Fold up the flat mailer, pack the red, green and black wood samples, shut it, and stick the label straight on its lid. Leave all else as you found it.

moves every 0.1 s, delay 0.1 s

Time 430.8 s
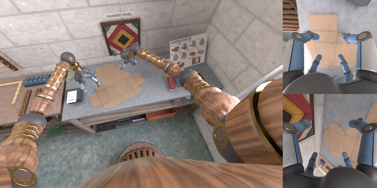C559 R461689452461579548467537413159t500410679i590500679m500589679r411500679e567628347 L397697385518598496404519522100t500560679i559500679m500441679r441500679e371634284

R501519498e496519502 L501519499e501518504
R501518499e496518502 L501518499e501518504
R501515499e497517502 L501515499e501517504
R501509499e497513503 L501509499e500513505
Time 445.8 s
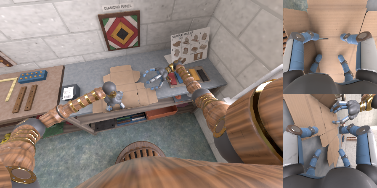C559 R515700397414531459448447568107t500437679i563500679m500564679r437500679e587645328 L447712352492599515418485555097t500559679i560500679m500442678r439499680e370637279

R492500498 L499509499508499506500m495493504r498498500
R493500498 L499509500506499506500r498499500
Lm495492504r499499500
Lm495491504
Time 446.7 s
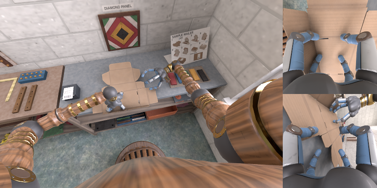C559 R512700396414531459448447567107t500437679i563500679m500564679r437500679e586646327 L447712352491597524419479554097t500559679i560500679m500443678r438499679e368637277

hold
Lm495487504r502500501
Lm495486504
hold
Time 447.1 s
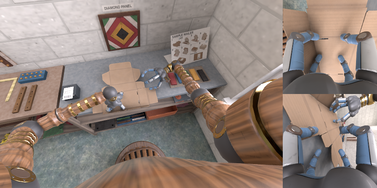C559 R512700397414531459448447567107t500437679i563500679m500564679r437500679e586645328 L447712352491597524419479554097t500559679i560500679m500442678r438499679e368637277

R495499498 Lm495485504r503501500
R482500496
R470500494 Lm495484504
R464499492e490506497 Lr503501500
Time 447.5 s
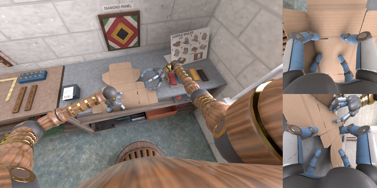C559 R509700396414531459448447567107t500437679i563500679m500564679r437500679e585646327 L447712352490597524419479554097t500559679i560500679m500442678r439499679e368637277

R462498492e490505497 Lm495483504
R464497492500501500500e489505497 Lr504502500
R468497492 Lm495482504
R476496493
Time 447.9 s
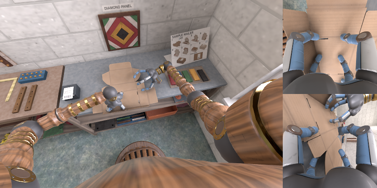C559 R493700393414531459448448568107t500437679i563500679m500564679r437500679e580649326 L447712352491597524419479554098t500559679i560500679m500442678r439499679e368637277

R484495495501500500500 L499510502501498504500
R492496494506500501500 L498511503498498503500m495481503r503502499
R497497493510500503500 L498511503494498503500
R499498492512500503500 L499512503493498503500r503503500
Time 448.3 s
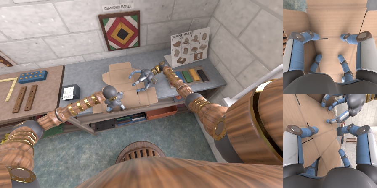C559 R485698390414533460448445565107t500437679i563500679m500564679r436500679e579652323 L447712352492597522419481555098t500559679i560500679m500442679r440499679e368637277

R498500490512500502500 L499512503492498503500m495481503
R497501488511500503500r505502499 L499512502491498503500
R497501486511500503500r508503499 L499513502492498503500
R497502484512499503500r511504499 L499513501492498503500r500503502
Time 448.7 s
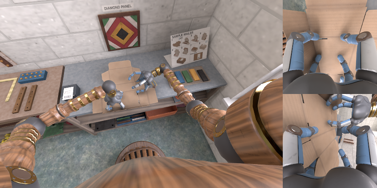C559 R484699387413536467451432555107t500437679i563500679m500564679r429498679e580658313 L447713353494599510418489557102t500559679i560500679m500438680r442499677e370636281

R497502482513499503500r514504499e501513475 L498513500493498503500m494487502r499503503
R497501480514499503500r516504499 L498513499494498503500m495490501r498504503
R498500479515499503500r518503499 L498512498496498504500m495493501r497504503
R497500479514498504500r519503498 Lm496495501r496504503
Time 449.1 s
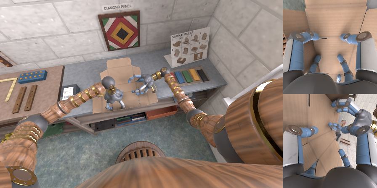C559 R484700380411539475454421540107t500437679i563500679m500564679r427500679e580664300 L447713353497600501418497558108t500559679i560500679m499432680r443499678e372636283

R497501481513498503500r519502498 Lm497498501
R499502483512498503500r517502498 Lm498501501r496504503
R499503485512498503500r515502498 Lm499503501r495504503
R499506489513499503500 Lm500505500
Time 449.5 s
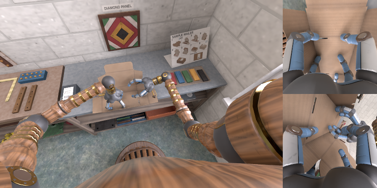C559 R484700374410539483457412522107t500437679i563500679m500564679r437500678e575670286 L447713354497600500418497557110t500559679i560500679m497430680r443500679e372636284

R499508493514499502500 Lm501507500r494503502
R499510496514499503500t500498500r509502499 Lm502509500
R499511499512498504500 L498511500m503510500r494502501
R499511501t500494500r506502499 Lm504511500r494501501
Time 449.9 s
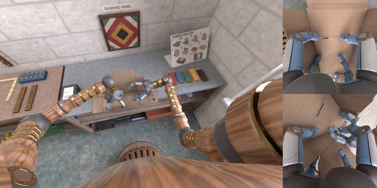C559 R484702372409541491458409505103t500441679i563500679m500564679r441500678e566674277 L447713354497600500418498557108t500559679i560500679m496431679r442501679e373637285

R499510502503497506500t500492500r505502499 Lm504513500
Rt500490500r503501499 Lm505514500r493500501
Rt500490500r502501500 Lm505516500
Rt500489500r502500500 Lm506517500r492499501
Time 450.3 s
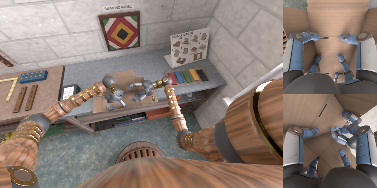C559 R484702373410544494456410502102t500442679i563500679m500564679r442501678e564674275 L447714355497600499417498556107t500559679i560500679m497432679r442502679e373637286

Rt500488500r501500500 Lm506518500
Rt500487500 Lm505516500r492499502
Rt500486500r501500500 Lr492498502
Rt500485500 Lr491498502
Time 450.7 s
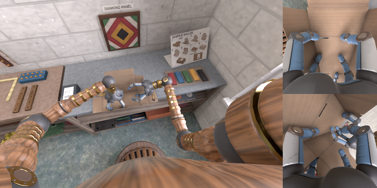C559 R484702373410544494456410502103t500441679i563500679m500564679r439501679e564674275 L447714355497600499417498556100t500559679i560500679m499440679r442502678e373637286

Rt500484500r502500500 Lm503508500
hold
Rt500483499r503500499 L497508500m502503500
R500510502500496506500 L494501501m502502500
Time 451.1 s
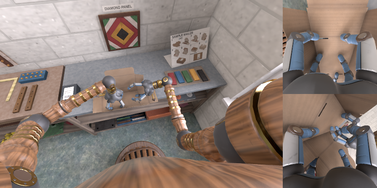C559 R484702373410543494457410502104t500440679i563500679m500564679r436500679e564674275 L447714355497600500417497556093t500559679i560500679m501446678r441501678e373637286

R500511503497496505500t500482499 L486495500m502501500r491499502
R500511504495496505500t500482500 L470491497499500504500m499496500
R500510503496496506500t500481500r504499500 L455490493499500504500m498493501r502501500
R501510502497496506500t500480501 L447491490m498494500r506501499
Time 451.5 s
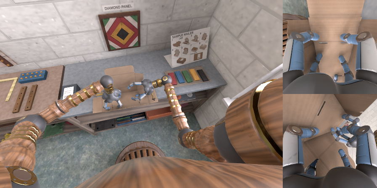C559 R483702373411544491455411508104t500440678i563500679m500564679r436502679e568673278 L440712353493600499417495556093t500559679i560500679m503447678r433499680e369634283

R500510502497497506500t500479501r504498500e515495515 L446493489499500502500m498496500r507501499
Rt500478501r504497500 L446494490499499502500m499498500
R501510500 L450490489499498503500t500504500i504500500m499495500r499500499
Rt500477501 L457481487499496504500t500510500i510500500m500490500r492500499
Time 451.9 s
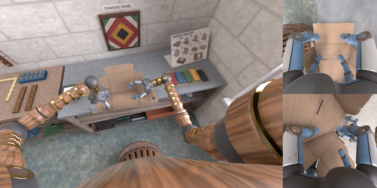C559 R484702374411543488456411513104t500440678i563500679m500564679r436502679e572672282 L416708349490600499417492556099t500559679i560500679m500441679r439500679e357628271

Rt500476501r505497499 L465472485498493505500t500515500i514500500m500485500r486500500
L474470486498492506500t500517500i517500500m500483500r483500500
Rt500475501 L482472488498492506500t500517500i518500500m500482500r482500500
Rr505497499 L489479492498494504500t500517500i518500500m500482500r482500500
